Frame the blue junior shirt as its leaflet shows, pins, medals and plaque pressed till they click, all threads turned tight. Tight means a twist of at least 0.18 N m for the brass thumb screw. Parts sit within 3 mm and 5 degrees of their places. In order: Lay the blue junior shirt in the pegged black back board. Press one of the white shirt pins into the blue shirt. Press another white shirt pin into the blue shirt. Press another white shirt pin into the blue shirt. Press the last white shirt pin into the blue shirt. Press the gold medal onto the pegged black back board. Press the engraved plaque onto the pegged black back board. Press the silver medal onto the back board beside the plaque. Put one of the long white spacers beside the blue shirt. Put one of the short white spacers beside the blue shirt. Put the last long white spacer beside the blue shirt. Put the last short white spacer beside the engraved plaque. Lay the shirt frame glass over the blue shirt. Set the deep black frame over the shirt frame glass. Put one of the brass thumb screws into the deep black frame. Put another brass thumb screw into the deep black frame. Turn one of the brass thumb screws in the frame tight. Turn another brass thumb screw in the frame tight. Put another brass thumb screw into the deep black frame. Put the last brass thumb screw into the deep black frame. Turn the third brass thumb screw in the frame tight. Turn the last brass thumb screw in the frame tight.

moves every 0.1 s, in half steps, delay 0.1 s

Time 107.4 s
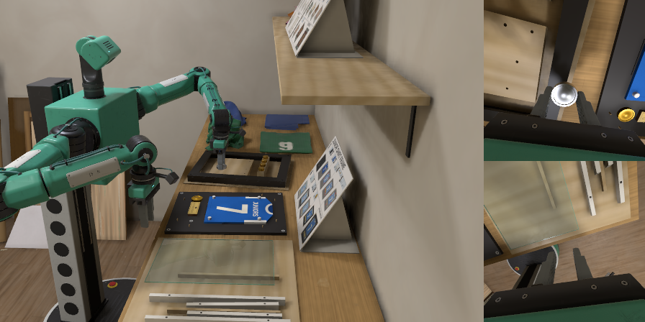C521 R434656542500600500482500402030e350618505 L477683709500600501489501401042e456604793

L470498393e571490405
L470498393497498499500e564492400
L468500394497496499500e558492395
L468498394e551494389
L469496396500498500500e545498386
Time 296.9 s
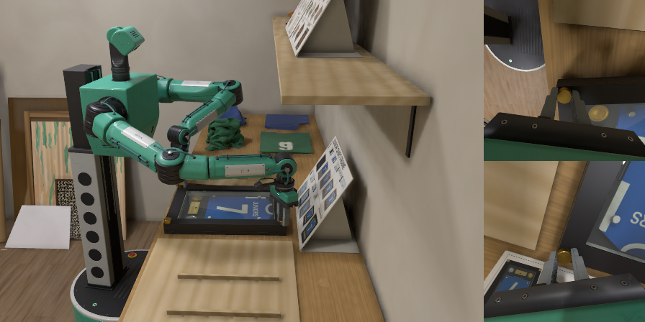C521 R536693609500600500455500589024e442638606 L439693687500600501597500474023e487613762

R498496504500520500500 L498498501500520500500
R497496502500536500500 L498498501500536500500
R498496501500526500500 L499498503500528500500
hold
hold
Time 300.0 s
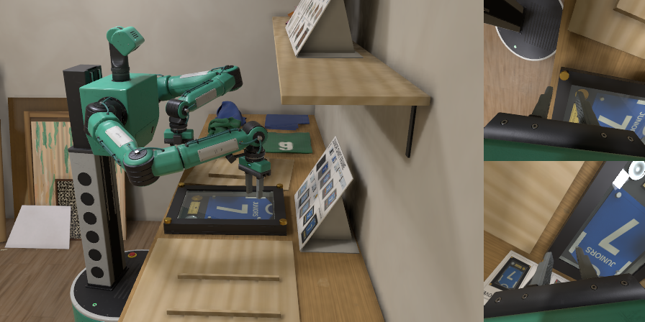C521 R511667610500600501434500575040e422630587 L439666687500600501600500498040e486597765

hold
hold
hold
hold
hold
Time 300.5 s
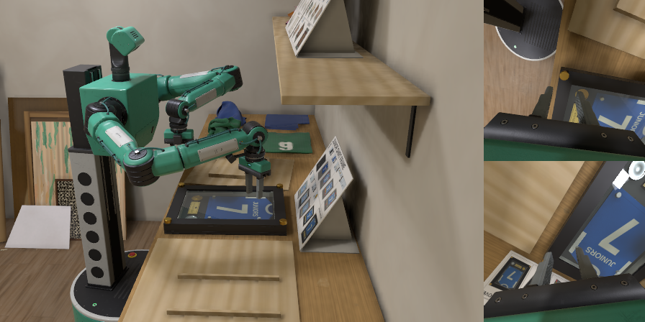C521 R511667610500600501434500575040e422630587 L439666687500600501600500498040e486597765

done
